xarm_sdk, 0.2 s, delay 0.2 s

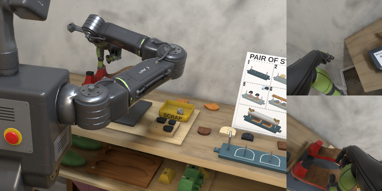R 527 -123 207, 8 -1 -100, 97 -23 8, 19, tips 17 23 107, 17 71 108, 6 44 74, -10 41 66, -21 39 59. L 504 270 297, 0 0 -100, -100 0 0, 96, tips 15 12 123, 21 -106 124, 4 -106 125, -13 -107 122, -28 -104 102. Base. Camera -855 -495 768, 89 15 -43, 18 -98 5
right.set_servo_cartesian([526.8, -122.5, 207.4, 175.4, -0.8, 76.6])
right.set_gripper_position(169)
right.move_thumb(16.9, 23.3, 106.6)
right.move_index(16.7, 71.2, 108.0)
right.move_middle(6.2, 43.5, 74.1)
right.move_ring(-9.8, 40.8, 65.7)
right.move_little(-21.1, 38.7, 59.4)
left.set_servo_cartesian([503.6, 270.2, 296.5, 179.9, -0.1, -90.0])
left.set_gripper_position(850)
left.move_thumb(15.1, 12.0, 123.1)
left.move_index(21.1, -105.7, 124.2)
left.move_middle(4.0, -106.2, 125.3)
left.move_ring(-12.5, -106.9, 121.5)
left.move_little(-28.1, -104.4, 102.2)
base.move(0.0, 0.0, 0.0)

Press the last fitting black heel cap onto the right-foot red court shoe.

right.set_servo_cartesian([511.3, -221.3, 207.4, 177.7, -0.6, 77.6])
right.set_gripper_position(170)
right.move_thumb(17.0, 23.2, 106.6)
right.move_index(16.3, 71.6, 108.0)
right.move_middle(6.2, 43.5, 74.3)
right.move_ring(-9.8, 40.0, 65.8)
right.move_little(-20.8, 38.8, 59.6)
left.set_servo_cartesian([503.6, 269.6, 296.7, 179.9, 0.0, -90.0])
base.move(0.1, 0.1, 0.0)
